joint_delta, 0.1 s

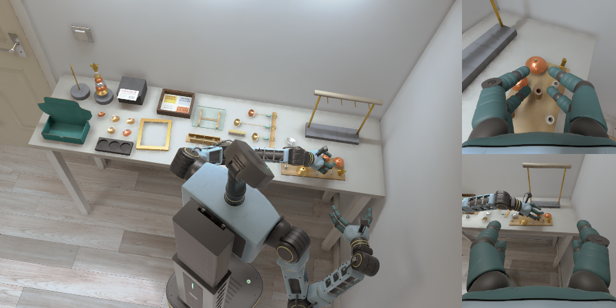R joints -16 23 69 144 -76 93 -116, 332 -331 272, 76 56 -34, 59 -81 0, 112, tips 19 -66 131, 19 66 131, -19 66 131, -19 -66 131. L joints 48 3 -62 78 14 -50 125, 609 -128 67, 70 -45 -55, -55 -84 0, 27, tips 19 21 131, 19 -22 131, -19 -21 131, -19 21 131. Torso joints 692. Base. Camera -464 -308 1608, 45 29 -85, 63 -77 6

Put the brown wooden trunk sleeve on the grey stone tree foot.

L493498498489492513501500t500500500i500500500r500500500 B500500500
